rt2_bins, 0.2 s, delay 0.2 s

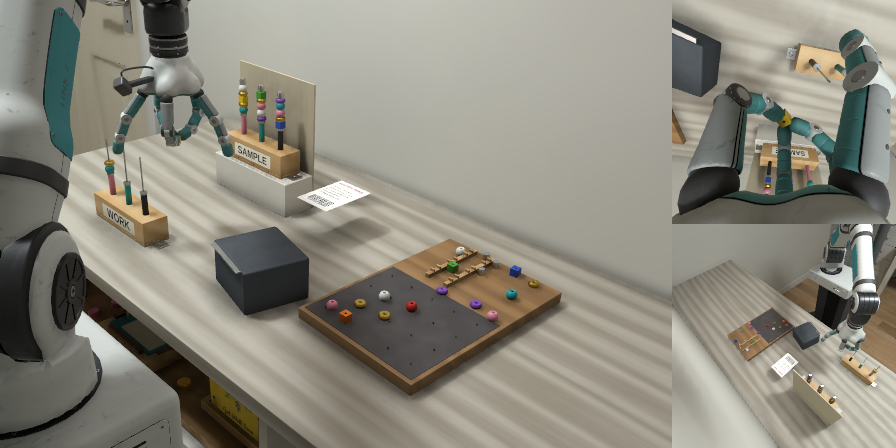R 506 414 186, 0 -1 -100, 70 72 0, 12, tips 0 -14 131, 89 -29 145, 8 12 131, -8 11 132, -89 -29 145. Base. Camera -110 -565 622, 64 62 -46, 71 -70 3

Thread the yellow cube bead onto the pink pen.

0 118 165 125 128 128 80 255 128 128 128 128 128 128 128 128 128 128 128 128 128 128 128 128 128 128
